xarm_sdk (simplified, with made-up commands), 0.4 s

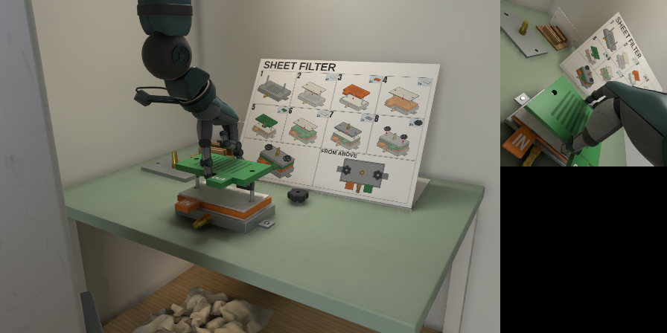R 201 -415 105, -12 -8 -99, 48 -88 1, 59, tips 16 -4 125, 16 95 127, 7 45 63. Base. Camera -528 -105 361, 85 -42 -32, -45 -89 -2
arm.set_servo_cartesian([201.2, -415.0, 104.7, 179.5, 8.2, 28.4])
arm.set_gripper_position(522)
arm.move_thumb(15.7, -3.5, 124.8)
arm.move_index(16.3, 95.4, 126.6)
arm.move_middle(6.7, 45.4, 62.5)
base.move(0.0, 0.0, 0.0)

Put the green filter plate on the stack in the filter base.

arm.set_servo_cartesian([201.0, -415.1, 95.0, 179.4, 8.1, 28.4])
arm.set_gripper_position(387)
arm.move_thumb(17.5, 29.6, 124.7)
arm.move_index(17.3, 63.5, 127.2)
arm.move_middle(6.7, 45.5, 62.4)
